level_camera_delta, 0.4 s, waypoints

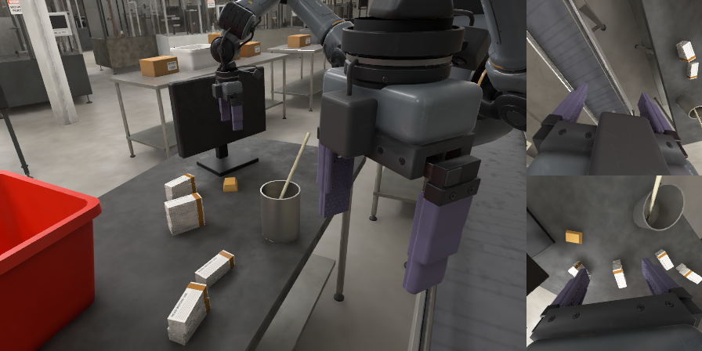R -107 323 1014, 0 100 0, 42 0 -91, 94. L 83 168 229, 0 100 0, -42 0 91, 94. Camera 658, -1 45 89, 100 3 0

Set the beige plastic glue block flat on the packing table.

R485500455500490500500 L555500475500490500500
